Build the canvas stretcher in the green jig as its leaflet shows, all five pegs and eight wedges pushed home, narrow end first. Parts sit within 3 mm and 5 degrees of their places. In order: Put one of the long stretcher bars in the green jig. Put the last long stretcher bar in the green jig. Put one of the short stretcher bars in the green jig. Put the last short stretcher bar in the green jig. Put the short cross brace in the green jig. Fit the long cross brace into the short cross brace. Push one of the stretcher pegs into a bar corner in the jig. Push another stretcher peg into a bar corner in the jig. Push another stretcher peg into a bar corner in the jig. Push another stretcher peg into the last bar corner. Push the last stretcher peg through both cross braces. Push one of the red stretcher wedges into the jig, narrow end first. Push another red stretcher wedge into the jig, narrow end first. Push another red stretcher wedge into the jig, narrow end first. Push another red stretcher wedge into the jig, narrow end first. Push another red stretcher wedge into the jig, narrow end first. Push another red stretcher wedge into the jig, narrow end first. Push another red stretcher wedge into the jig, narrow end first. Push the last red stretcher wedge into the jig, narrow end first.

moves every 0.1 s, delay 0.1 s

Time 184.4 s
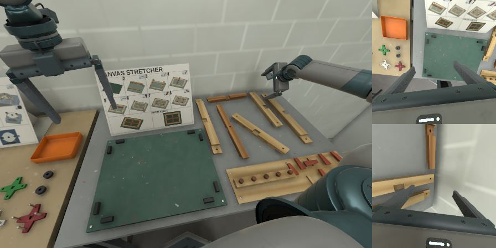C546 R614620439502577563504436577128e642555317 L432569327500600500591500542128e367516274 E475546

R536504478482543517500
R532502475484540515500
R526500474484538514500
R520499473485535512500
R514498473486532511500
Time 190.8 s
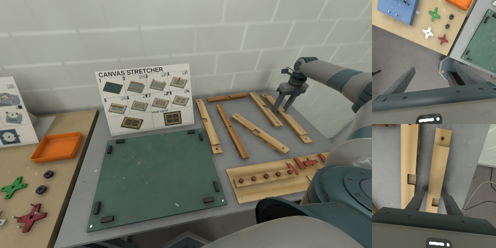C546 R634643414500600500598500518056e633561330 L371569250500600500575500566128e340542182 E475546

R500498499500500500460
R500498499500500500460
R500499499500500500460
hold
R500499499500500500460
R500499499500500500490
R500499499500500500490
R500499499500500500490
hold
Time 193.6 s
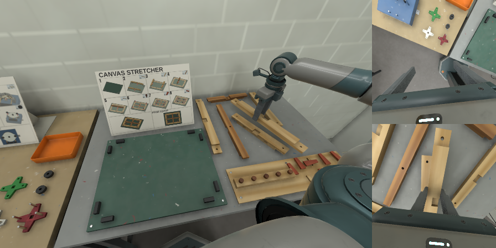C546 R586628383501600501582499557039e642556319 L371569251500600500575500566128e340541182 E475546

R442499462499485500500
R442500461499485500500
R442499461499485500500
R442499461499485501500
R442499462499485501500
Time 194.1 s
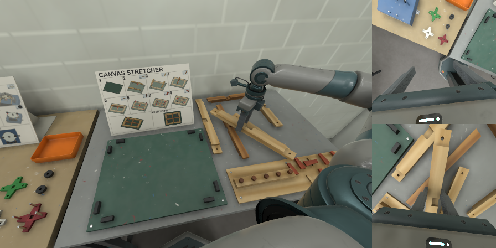C546 R562628367501600501568499573039e636557327 L371569251500600500575500566128e340541182 E475546

R443499462499485501500e464508536
R443499462499485500500e460506539
R443499462499486500500
R443499462499486500500
R443499462499485500500
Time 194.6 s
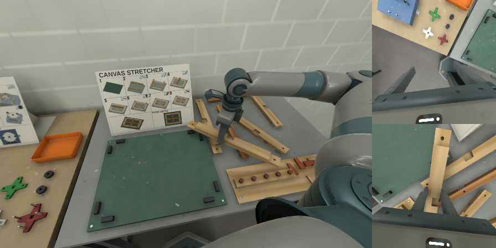C546 R537628351501600500550499587039e621561343 L371569251500600500575500566128e341542182 E475546

R443499462500485501500
R444499462500485501500
R445499462500485501500e428506532
R445499461499485500500
R446499459499485500500
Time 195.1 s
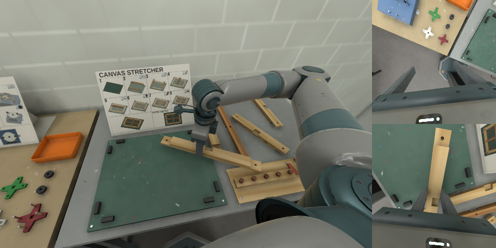C546 R512628335500600501530499595039e593565359 L371569250500600500575500566128e341542182 E475546

R448499456499485500500
R451499454500485500500
R453499452500485501500
R455499449500485501500
R457499448499485501500
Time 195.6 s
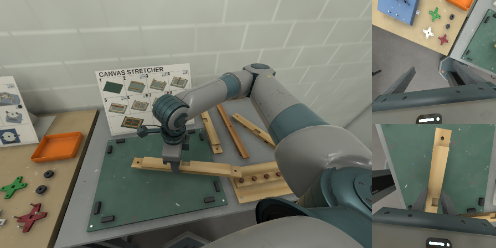C546 R490628317501600501508499600039e557567367 L371569250500600500575500566128e341541182 E475546

R459499447499485500500
R462501449499486500500
R471508459500489500500
R481515473500492500500
R492514486
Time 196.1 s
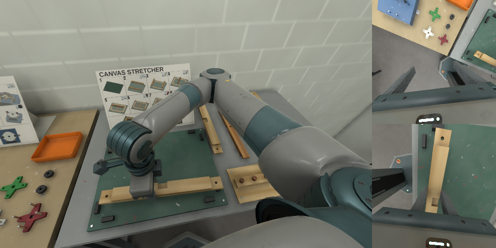C546 R472629295501600500486500599039e522569362 L372569250500600500575500566128e341541182 E475546

hold
hold
hold
hold
hold
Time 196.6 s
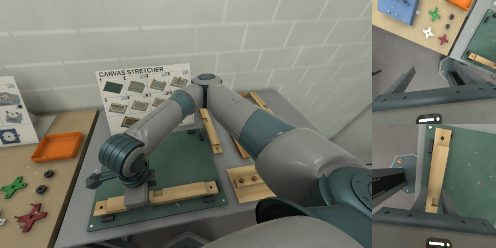C546 R470632292501600500483500598039e518573360 L372569250500600500575500566128e341541182 E475546

hold
R502499501
R503499501
hold
R502499500
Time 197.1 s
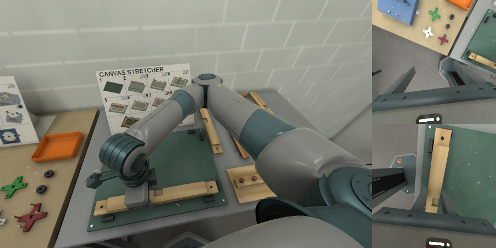C546 R470633292501600500483500599039e519573360 L372569250500600500575500566128e341541182 E475546

hold
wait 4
R502504500
R502509500
R502512500
R502511499
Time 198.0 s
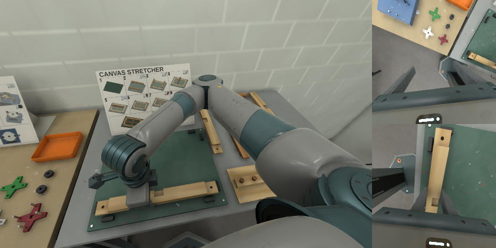C546 R470635292501600500483500598039e519574360 L372569250500600500575500566128e341541182 E475546

R501509499500500501500
R501508499
R501507498
R501505498
R501503498
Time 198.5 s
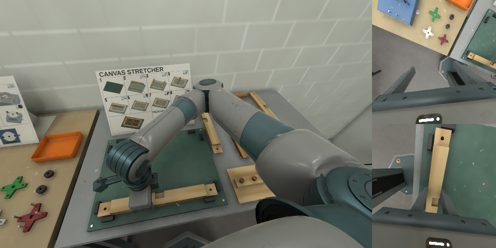C546 R470639292500600500483500598039e520577360 L372569250500600500575500566128e341541182 E475546

R502501497
hold
hold
hold
hold
R501501499500500500514
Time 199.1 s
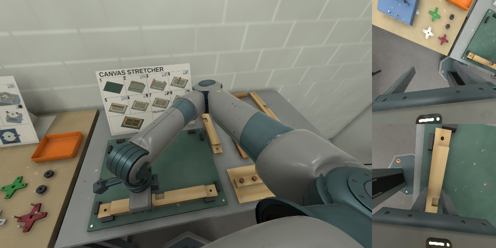C546 R470639292500600500483500598039e520578359 L372569250500600500575500566128e341541182 E475546

hold
R501500499
hold
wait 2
R501484500
R503470501500501500500
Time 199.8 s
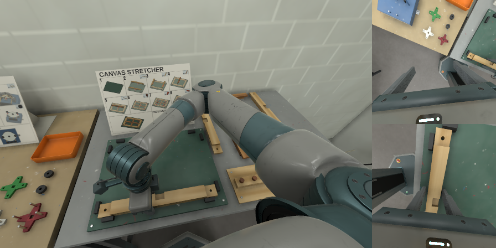C546 R470640291500600500483500598053e520578359 L372569250500600500575500566128e341541182 E475546

R508466508500504500500
R516473516500509500500
R526485528500515500500
R534493538500520500500
R539498543500523500500
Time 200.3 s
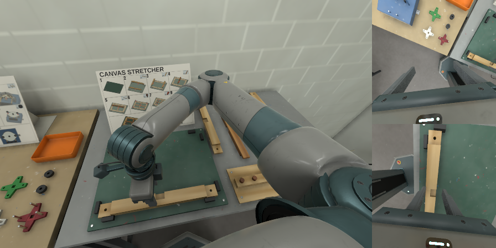C546 R475629296500600500492500600053e526570363 L372569251500600500575500566128e341541183 E475546

R540499545500524500500
R540499544500524500500
R540499544500524500500
R540499544500523500500
R540500545501524499500
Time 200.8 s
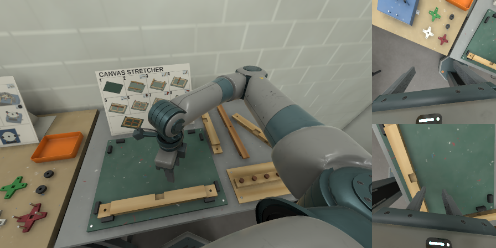C546 R490628315500600499527501596053e558568366 L372569250500600500575500566128e341541182 E475546

R540500545501524499500
R540499545501524500500
R540499545500523500500
R540499545500523500500
R540500545501524500500
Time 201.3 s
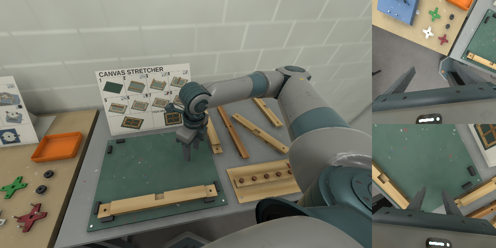C546 R507628335500600499559501581053e588566361 L371569250500600500575500566128e341541182 E475546

R538500546501524500500 L501499499
R536499550502524500500e539491480
R532499554502524500500
R525499560503523500500
R518500564504522501500
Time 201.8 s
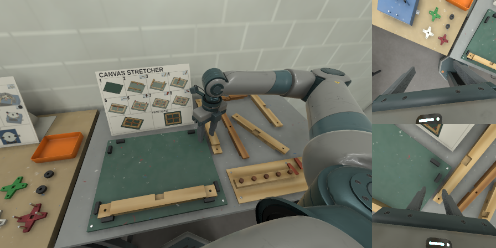C546 R523629356500600500584500555053e608564352 L371569250500600500575500566128e341542182 E475546

R510499568505520501500
R504499569505519501503
R500501568506517502500
R497504564506515502500e483502510
R497513548505511502500e486503508
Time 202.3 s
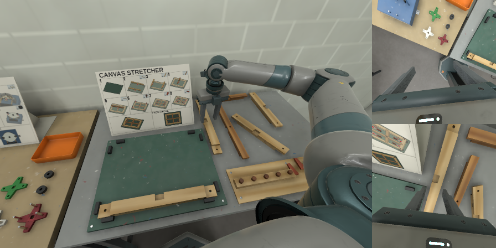C546 R527629385499600505596500527056e608564352 L371570250500600500575500566128e341542182 E475546

R497519530504507501500e488507506
R499517513
hold
hold
hold
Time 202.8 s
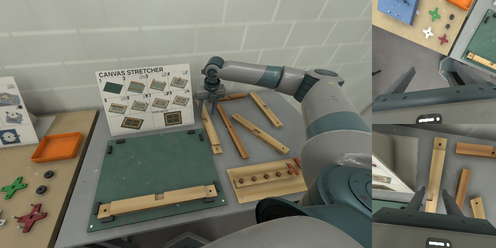C546 R527635399498600510599500516056e604566353 L371569250500600500575500566128e341542181 E475546

hold
R500499500
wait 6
R500499499
hold
hold
R500499499
hold
hold
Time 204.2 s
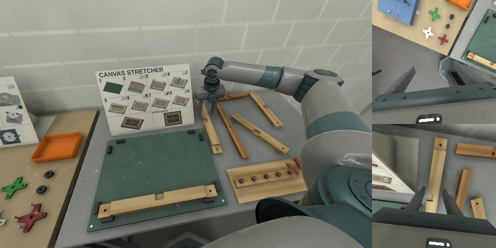C546 R526635399498599510599500517056e604566354 L371569250500600500575500566128e341542182 E475546

R500508500
R500517500
R501521498498500500500
R501519496496500500500
R502511492493500499500
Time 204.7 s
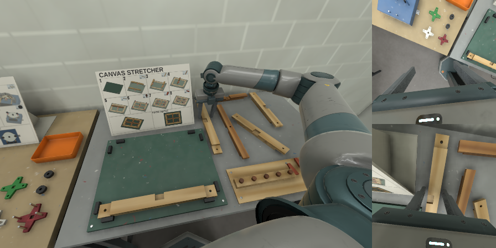C546 R526641399498600509599500517056e603568354 L371569250500600500575500566128e341542182 E475546

R503506488491500499500
R502501490493500499500
hold
hold
R501499499500500500460
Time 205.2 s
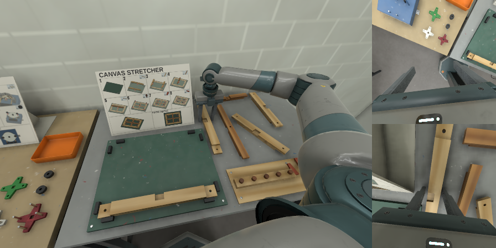C546 R527643395499600500599501517056e601569354 L371569250500600500575500566128e341542182 E475546

R501499499500500500460
R501499499500500500460
R501499499500500500490
R501499499500500500490
R501499499500500500490
hold
hold
R500499500
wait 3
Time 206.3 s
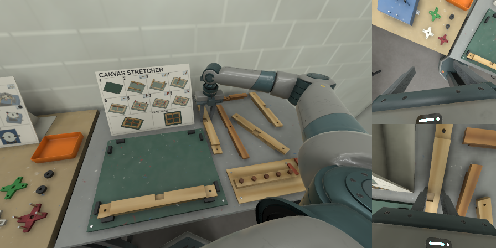C546 R527643395500600500599500517040e601569354 L371569250500600500575500566128e341542182 E475546

R501483499
R501468498
R503459491500499500500
R507462480500496499500
R513473463500492499500e521486490
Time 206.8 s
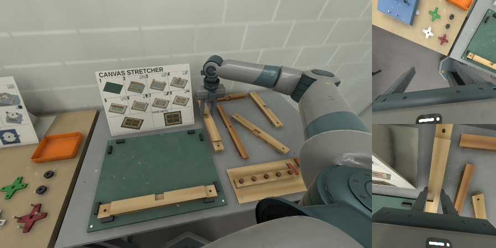C546 R527633394500600500598500517040e602566354 L371569250500600500575500566128e341542181 E475546

R518485447500489500500e530491483
R521494436499487500500e534494479
R519498432499485500500e531498479
R511500435499482500500e521497485
R500500440499479500500e509500493
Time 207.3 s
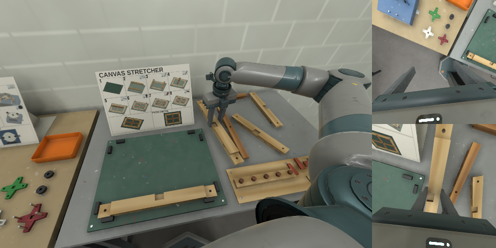C546 R534628371500600501594500535040e614562347 L371569250500600500575500566128e341542182 E475546

R486500452498477500500
R474500464498476500500
R463500477499475500500
R456499487499475500500
R450499494500475500500
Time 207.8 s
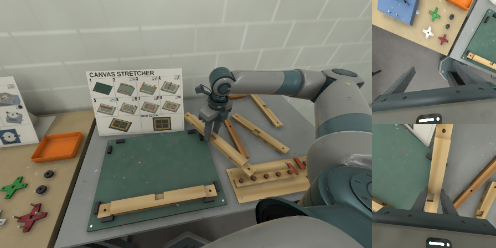C546 R525628354500600500577500564040e612563349 L371569250500600500575500566128e341542182 E475546

R447498497500475500500
R446499500500475500500
R446499501500475500500e444502522
R446499501500476501500e445499519
R446498501501476501500
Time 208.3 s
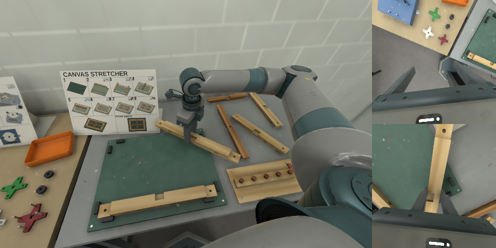C546 R502629354501600499547500588040e589566360 L371570250500600500575500566128e341542182 E475546

R446499501501476501500
R446498501501476501500
R446499501500476501500
R446499502500476501500
R447499502500476500500
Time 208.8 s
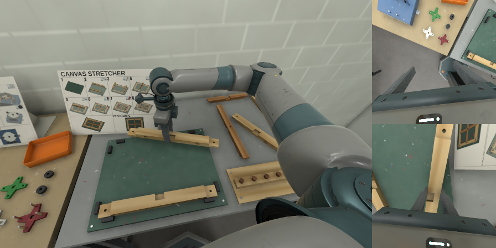C546 R479629354500600499512501599040e565566366 L371569250500600500575500566128e341542182 E475546

R449500502501477501500
R459507501501482501500
R472515500501487501500
R486514500
hold
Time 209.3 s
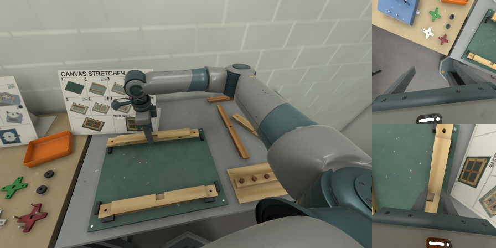C546 R460632355501600500484500599040e545567366 L372570250500600500575500566128e342542182 E475546

hold
hold
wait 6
R502499499
hold
R502499500
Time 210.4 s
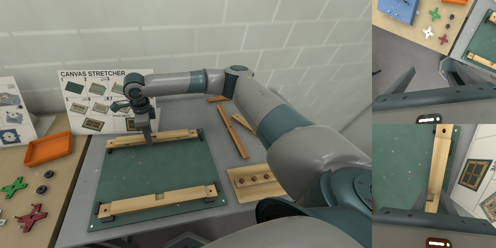C546 R459633355500600500483500599040e544568366 L372570250500600500575500566128e341542182 E475546

hold
hold
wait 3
R508498500500499500500
R513498501
R513499501
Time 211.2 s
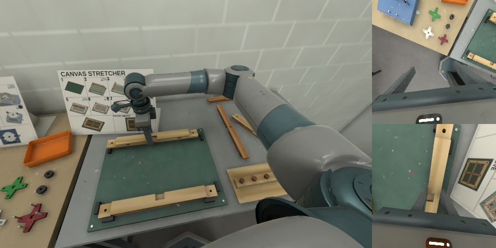C546 R461633355500600500482500598040e544568366 L372570250500600500575500566128e341542182 E475546

hold
R503499500
hold
hold
hold
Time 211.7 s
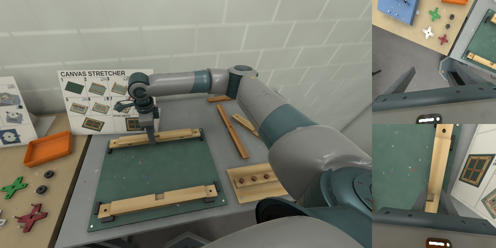C546 R463633356500600500482500598040e547568366 L372570250500600500575500566128e341542182 E475546

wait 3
R501504499
R502508499
R502512499
R502511500
R501509500
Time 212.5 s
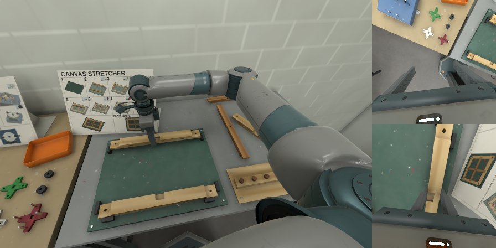C546 R463636356500600500482500598040e547570366 L372570250500600500575500566128e341542182 E475546

R501508500e500501500
R501506501e499500500
R501505501
R501503502
R501501502
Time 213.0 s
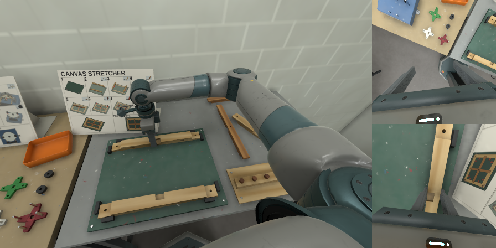C546 R463640356500600500482500598040e548571366 L372569250500600500575500566128e341542182 E475546

hold
R501500501
hold
hold
R501500500500500499514
hold
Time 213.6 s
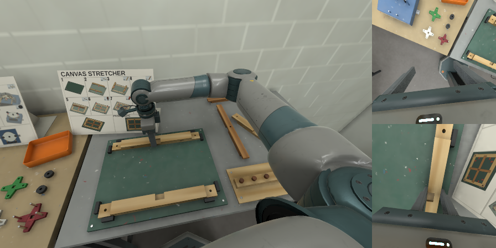C546 R463640357500600499482500598040e548571366 L372569250500600500575500566128e341542182 E475546

R501500500
hold
hold
hold
R501484499
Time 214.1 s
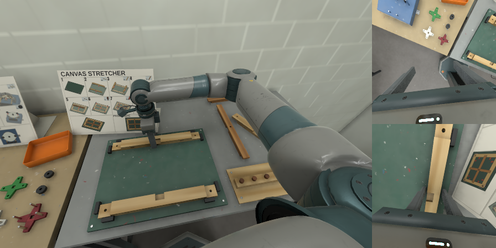C546 R463640357501600499482501598054e547571366 L372569250500600500575500566128e341542182 E475546

R503470500
R512465502501503501500
R525472504501506501500
R542483507500510500500
R556492510500514500500
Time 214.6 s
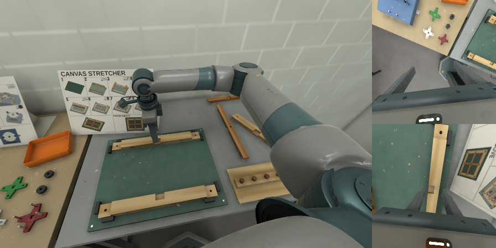C546 R468630358500600500486500599054e551566367 L372570250500600500575500566128e341542182 E475546

R564497511499516500500
R567499511499517500500
R567499511500517500500e563495488
R567500511500518499500
R567500511500518499500
